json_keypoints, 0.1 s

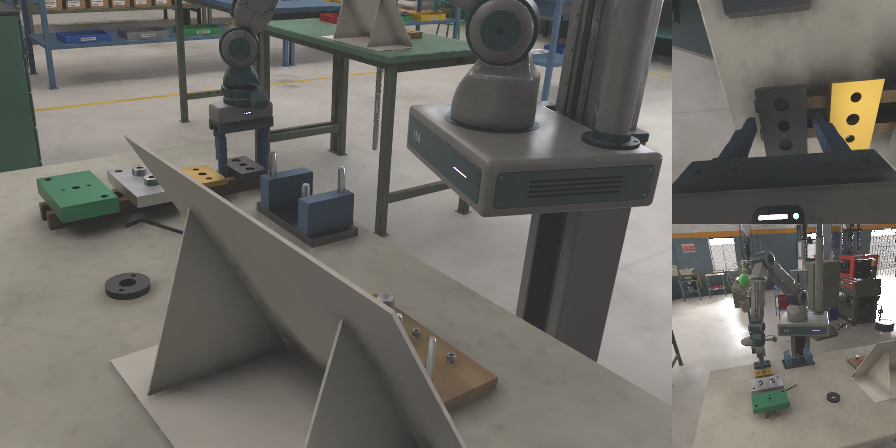R 481 -166 861, -1 1 -100, 93 36 0, 72. Base. Camera 620 1087 1294, -23 -89 -40, -97 24 3
{"arm": {"points": [481.8, -166.7, 980.8, 438.0, -182.3, 861.0, 523.8, -149.0, 860.6]}, "base": [0.0, 0.0, 0.000]}

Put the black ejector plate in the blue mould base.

{"arm": {"points": [481.5, -166.9, 980.6, 450.9, -177.5, 860.7, 510.6, -154.3, 860.5]}, "base": [-0.1, 0.0, 0.000]}
